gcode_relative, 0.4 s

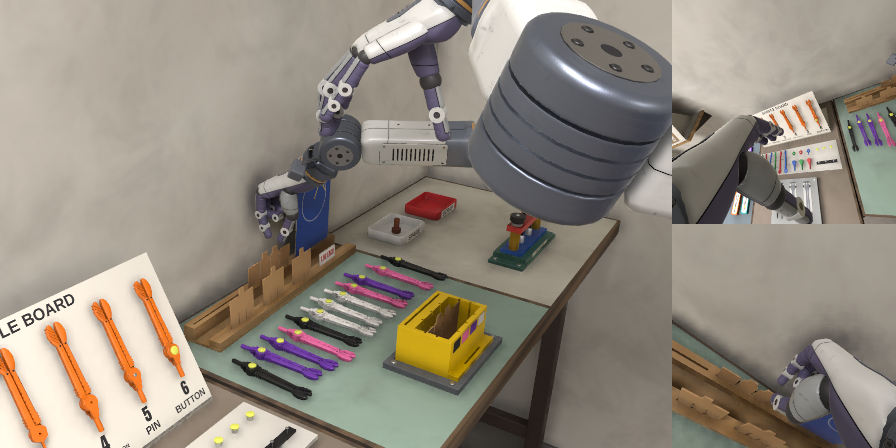R 753 -407 101, 7 -2 -100, 94 -33 7, 4, tips 15 33 124, 16 61 125, 6 44 75, -10 40 66, -21 39 59. L 523 20 432, 0 0 -100, -100 0 0, 96, tips 15 12 123, 21 -106 124, 4 -106 125, -13 -107 122, -28 -104 102. Base. Camera 444 787 643, 15 -91 -39, -98 -18 4

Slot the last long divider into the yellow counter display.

T1 G91 G1 X0.1 Y1.0 Z-7.9 A0.0 B0.0 C0.0 S4.1
